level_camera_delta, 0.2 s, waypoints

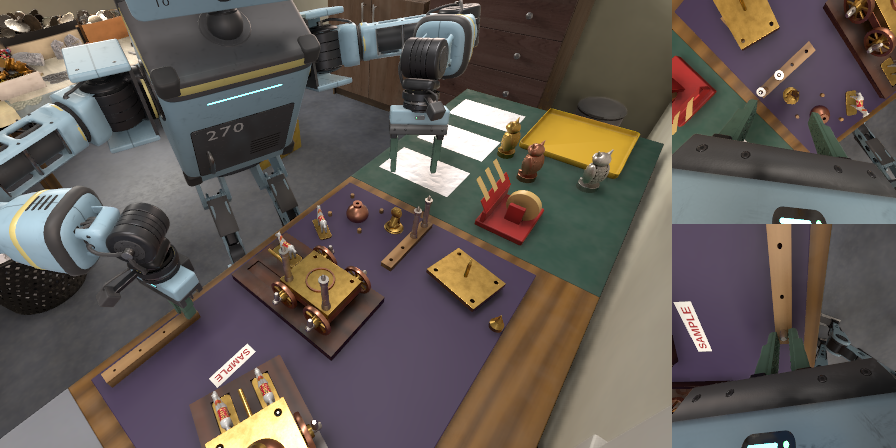R -308 591 379, 0 100 0, -87 0 50, 15. L 149 456 634, -3 97 -26, -100 0 9, 72. Base. Camera 1399, -2 70 71, 100 3 0

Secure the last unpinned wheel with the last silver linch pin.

R500500500500500500486 B500500500
